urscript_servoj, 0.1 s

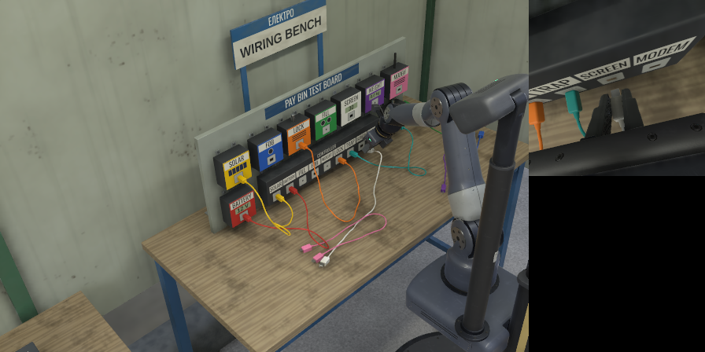R joints 20 34 84 21 32 -36, 617 -154 60, 55 0 -83, 2 -100 1, 17. Torso joints 405. Base. Camera -602 1150 1242, 67 -46 -58, -62 -78 -8
servoj([0.3440, 0.5890, 1.4685, 0.3680, 0.5570, -0.6238])
rq_move(216)
set_torso([0.405])
set_base([0.000, 0.000, 0.0000])

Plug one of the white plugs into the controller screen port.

servoj([0.3570, 0.5706, 1.5507, 0.5921, 0.4200, -0.8469])
rq_move(255)
set_base([0.000, 0.000, 0.0001])
